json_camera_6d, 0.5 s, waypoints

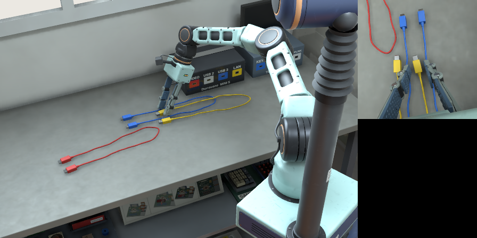R -50 -45 1824, -33 85 40, -49 -52 70, 35. Base. Camera 1112, -4 -79 -61
{"arm": {"position": [-0.050, -0.045, 1.824], "rotation": [-0.809, -0.036, -0.587, -0.488, -0.518, 0.703], "gripper": 0.035}, "base": [0.000, 0.000, 0.000]}

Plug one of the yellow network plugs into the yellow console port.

{"arm": {"position": [-0.050, -0.044, 1.825], "rotation": [-0.810, -0.039, -0.586, -0.487, -0.513, 0.707], "gripper": 0.000}, "base": [0.000, 0.000, 0.000]}
